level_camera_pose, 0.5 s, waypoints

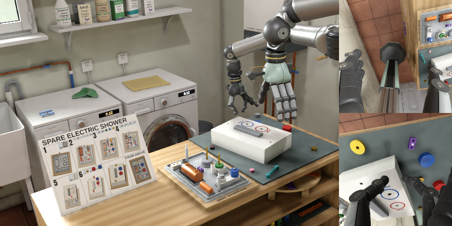R 312 783 1867, 10 98 -17, 89 -1 47, 26, tips 0 -23 145, 23 102 129, 0 21 147, -23 98 133. L 292 465 1119, 0 100 0, -29 0 96, 126, tips 0 76 145, 23 -74 147, 0 -74 147, -23 -74 147. Base. Camera 903, -2 38 92, 100 6 0
R578696717510598483589499547026t500500500i500500500m500500500r500500500 L573616530500600500471500596126t500500500i500500500m500500500r500500500 B500500500

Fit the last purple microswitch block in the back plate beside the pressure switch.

R583709735512598482594495533025t500500499r500504496
